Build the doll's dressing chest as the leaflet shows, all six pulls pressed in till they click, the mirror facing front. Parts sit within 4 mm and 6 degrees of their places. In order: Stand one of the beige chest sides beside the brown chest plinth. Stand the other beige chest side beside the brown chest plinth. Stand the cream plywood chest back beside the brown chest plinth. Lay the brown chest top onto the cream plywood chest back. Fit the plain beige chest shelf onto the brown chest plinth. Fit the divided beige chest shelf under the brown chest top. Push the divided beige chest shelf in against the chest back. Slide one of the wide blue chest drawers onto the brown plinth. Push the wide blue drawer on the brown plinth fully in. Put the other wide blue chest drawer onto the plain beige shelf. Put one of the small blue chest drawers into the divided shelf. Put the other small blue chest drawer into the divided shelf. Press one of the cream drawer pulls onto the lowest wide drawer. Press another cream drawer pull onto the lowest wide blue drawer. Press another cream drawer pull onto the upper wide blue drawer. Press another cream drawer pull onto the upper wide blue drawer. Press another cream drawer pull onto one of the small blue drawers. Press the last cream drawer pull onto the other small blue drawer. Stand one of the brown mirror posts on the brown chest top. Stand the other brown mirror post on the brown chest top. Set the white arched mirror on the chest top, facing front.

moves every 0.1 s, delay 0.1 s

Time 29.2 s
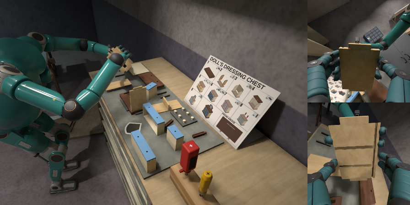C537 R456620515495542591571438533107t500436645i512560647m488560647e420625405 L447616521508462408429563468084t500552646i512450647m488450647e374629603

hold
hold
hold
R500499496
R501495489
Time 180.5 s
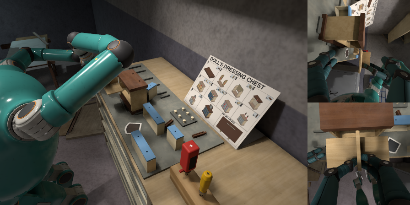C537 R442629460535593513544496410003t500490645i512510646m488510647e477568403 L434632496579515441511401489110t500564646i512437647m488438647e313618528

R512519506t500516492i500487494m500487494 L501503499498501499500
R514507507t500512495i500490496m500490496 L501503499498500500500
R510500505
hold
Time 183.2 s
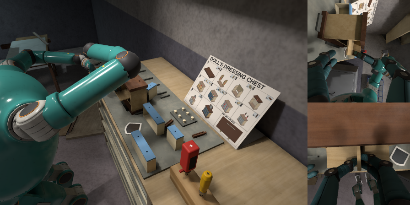C537 R455636466536592514545496411003t500490645i512510646m488510647e481573401 L434633496579513440510401493110t500564646i512437647m488438647e314620527

R505500502
R505500503
R505500503
R505500503
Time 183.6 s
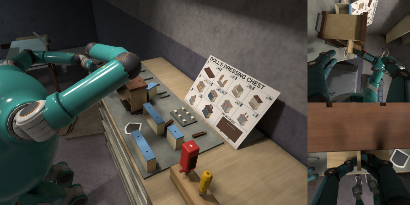C537 R457636467536592514545496411003t500490645i512510646m488510647e481574401 L434633496579513440510401493110t500564646i512437647m488438647e314620527

R504500502
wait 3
Rt500506497i500495498m500495498
Rt500501500i500499500m500499500
Rt500498500i500502500m500502500
Rt500497500i500503500m500503500
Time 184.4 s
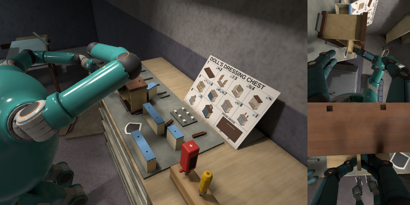C537 R458636468536592514545496411006t500488646i512511647m488511647e481574400 L434633496579513440510401493110t500564646i512437647m488438647e314620527

Rt500496500i500504500m500504500
Rt500492500i500508500m500508500
Rt500490500i500510500m500511500
hold
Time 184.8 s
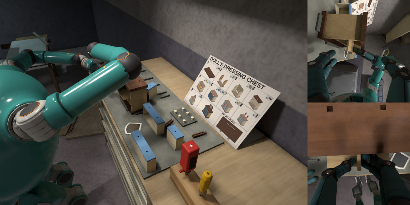C537 R458636468536592514545496411020t500481646i512518647m488518647e481574400 L434633496579513440510401493110t500564646i512437647m488438647e314620527

Rt500495500m500505500
hold
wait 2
R497500498
R491500495
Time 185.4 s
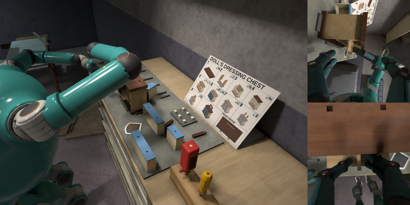C537 R458636468536592514545496411030t500476646i512523647m488523647e481574400 L434633496579513440510401493110t500564646i512437647m488438647e314620527

R486501493504502496500t500492500i500508500m500508500
R483505493510505489500t500487500i500513500m500513500e490491510
R484509493514507484500t500493500i500507500m500507500
R486510494517508482500t500491500i500509500m500509500
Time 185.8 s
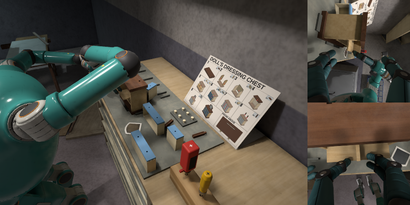C537 R452638465546586520540500409047t500467646i512531647m488531647e478571405 L434633496579513440510401493110t500564646i512437647m488438647e314620527

R490510496515507485500
R496510499509505491500
R500509500504502496500
hold
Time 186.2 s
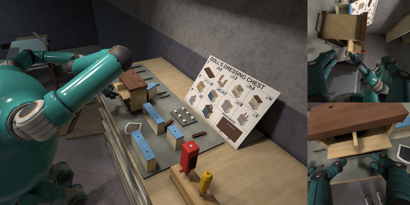C537 R449642464563572530533510406059t500461646i512537647m488537647e473573412 L434633496579512440510401493110t500564646i512437647m488438647e314620527

hold
hold
R501500501
R504500502500501500500
R506500502
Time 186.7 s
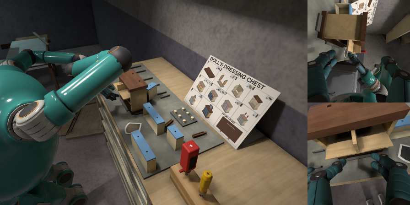C537 R450642464564571530533510406059t500461646i512537647m488537647e473573412 L434633496579513440510401493110t500564646i512437647m488438647e314620527

R505500502
R505500503
R505500503
R505500502
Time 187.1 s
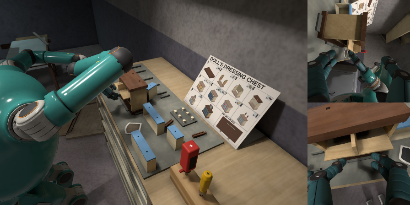C537 R452642465564571530533510406059t500461646i512537647m488537647e474573411 L434633496579513440510401493110t500564646i512437647m488438647e314620527

R505500502
R506500503
R506500503
R505500502
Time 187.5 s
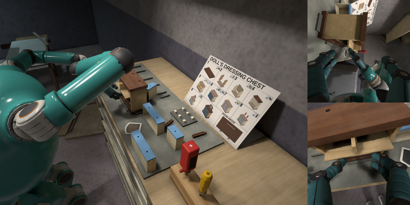C537 R455642467564571530533510406059t500461646i512537647m488537647e475574410 L434633496579513440510401493110t500564646i512437647m488438647e314620527

R505500502
R505501502
R505501503
R505500503
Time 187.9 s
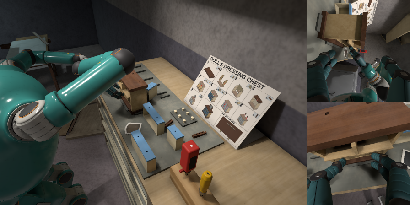C537 R457643467564571530533510406059t500461646i512537647m488537647e476574409 L434633496579513440510401493110t500564646i512437647m488438647e314620527

R505500502
R505500502
R505500503
R504500502
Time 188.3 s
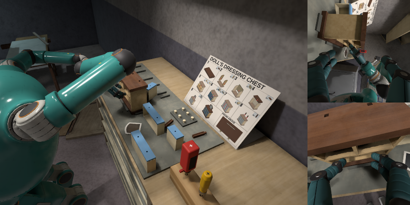C537 R459643469564571530533510406059t500461646i512537647m488537647e476574408 L434633496579513440510401493110t500564646i512437647m488438647e314620527

R502500501
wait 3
R500499500
R497499498
R492498496
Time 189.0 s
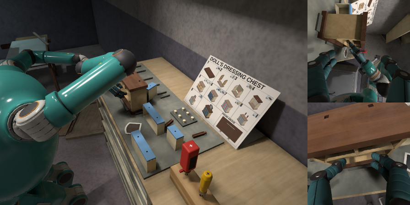C537 R459642469564571530533510406059t500461646i512537647m488537647e476574408 L434633496579513440510401493110t500564646i512437647m488438647e314620527

R487498493
R484497492
R485497493
R489498495
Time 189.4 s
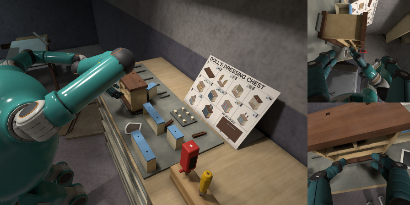C537 R454641466564571530533510406059t500461646i512537647m488537647e474573410 L434633496579513440510401493110t500564646i512437647m488438647e314620527

R495499497
hold
hold
B499501499
B492504490
